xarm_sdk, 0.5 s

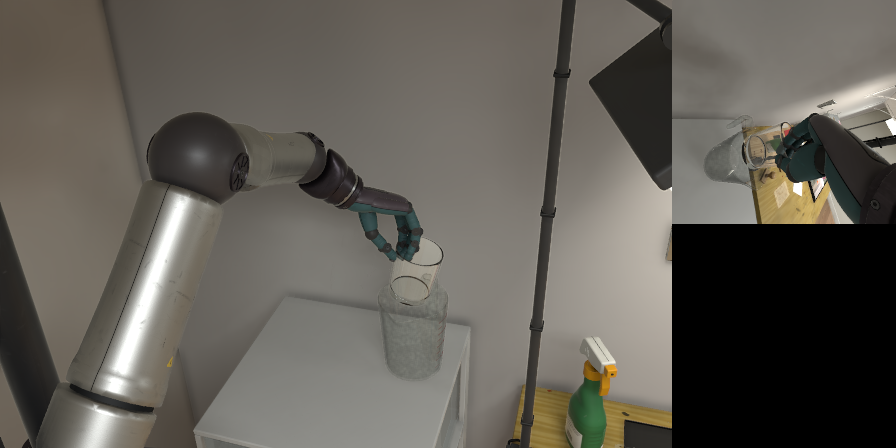R 318 593 240, 24 -18 -96, 82 56 10, 0, tips 16 42 122, 19 56 124, 5 54 123, -12 56 122, -27 56 109. Camera 403 -401 883, -15 85 -50, 99 14 -6
arm.set_servo_cartesian([317.6, 593.3, 239.9, 174.0, 16.2, 122.8])
arm.set_gripper_position(0)
arm.move_thumb(15.9, 42.3, 122.4)
arm.move_index(19.3, 56.0, 124.4)
arm.move_middle(4.5, 54.0, 123.1)
arm.move_ring(-12.0, 56.0, 121.7)
arm.move_little(-27.3, 55.8, 108.7)

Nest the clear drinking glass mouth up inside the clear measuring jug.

arm.set_servo_cartesian([317.3, 593.8, 165.7, 176.8, 16.2, 123.6])
arm.move_thumb(13.9, 62.9, 112.4)
arm.move_index(20.3, 40.8, 117.8)
arm.move_middle(4.7, 49.2, 120.3)
arm.move_ring(-11.4, 50.9, 119.7)
arm.move_little(-27.2, 55.7, 108.7)
